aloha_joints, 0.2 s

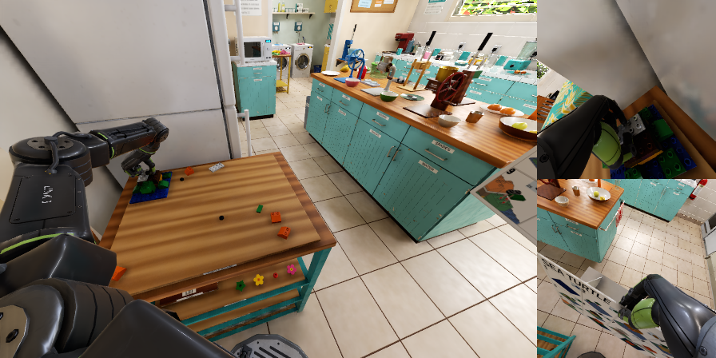R joints 134 52 -87 46 -104 112 -128, 476 -505 1289, 7 41 -91, 54 -78 -32, 0, tips 15 40 125, 23 53 126, 4 53 126, -14 51 122, -27 50 109. L joints 102 66 -124 53 71 -91 117, 396 699 902, -3 6 -100, 61 -79 -6, 7, tips 17 -31 106, 18 -63 108, 6 -44 65, -10 -42 58, -22 -41 52. Torso joints 384. Base. Head 24 41. Camera 98 31 1361, 69 30 -66, 40 -92 0
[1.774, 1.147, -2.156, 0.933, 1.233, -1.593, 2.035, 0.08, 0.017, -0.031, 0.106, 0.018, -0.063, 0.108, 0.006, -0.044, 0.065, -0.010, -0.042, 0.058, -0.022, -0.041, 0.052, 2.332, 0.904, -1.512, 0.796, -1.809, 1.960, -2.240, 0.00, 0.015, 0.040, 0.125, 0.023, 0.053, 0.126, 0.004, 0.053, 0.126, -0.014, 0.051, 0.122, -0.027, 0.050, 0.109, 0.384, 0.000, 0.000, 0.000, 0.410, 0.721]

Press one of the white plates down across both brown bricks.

[1.737, 1.137, -2.155, 0.912, 1.250, -1.567, 2.037, 0.00, 0.018, -0.033, 0.105, 0.019, -0.057, 0.106, 0.006, -0.045, 0.063, -0.010, -0.043, 0.057, -0.022, -0.042, 0.051, 2.332, 0.897, -1.513, 0.788, -1.810, 1.960, -2.241, 0.00, 0.014, 0.059, 0.117, 0.020, 0.039, 0.120, 0.004, 0.051, 0.125, -0.013, 0.047, 0.120, -0.027, 0.050, 0.109, 0.384, 0.000, 0.000, 0.000, 0.410, 0.721]
